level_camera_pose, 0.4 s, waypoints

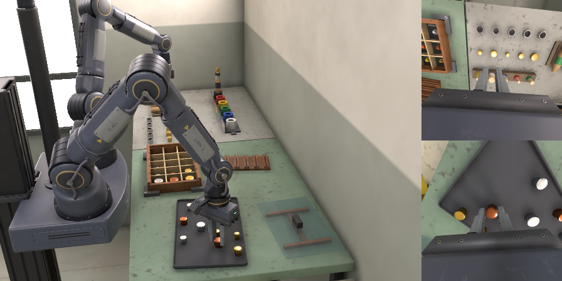R -2 812 1069, 0 100 0, -80 0 61, 25. L -210 655 1819, 0 100 0, -13 0 99, 14. Base. Camera 840, -1 43 90, 100 3 0
R500703517500600500420500561025 L448664705500600500487500599014 B500500500

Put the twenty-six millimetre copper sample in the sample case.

R499700517500600501420500560000 L448664705500600500485500599014 B501500500
